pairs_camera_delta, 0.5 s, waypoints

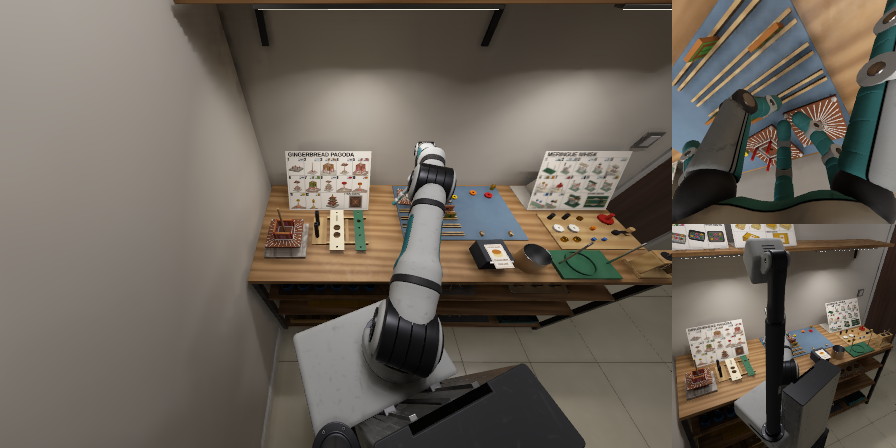R 388 -124 1084, 12 68 72, 0 -73 68, 20, tips 0 -18 147, 113 -37 129, 11 15 147, -10 14 147, -112 -36 129. Base. Camera 1761, 0 -62 -79

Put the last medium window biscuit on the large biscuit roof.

position x=-2 y=+0 z=-1 rotation rx=+0.0 ry=+0.1 rz=-0.1 grip=+1 index index_x=-1 index_y=+0 index_z=+1 middle middle_x=+0 middle_y=+0 middle_z=+1 ring ring_x=-1 ring_y=+0 ring_z=+0 little little_x=-1 little_y=+0 little_z=+1 | base forward=-8 left=-37 turn_left=+0.0
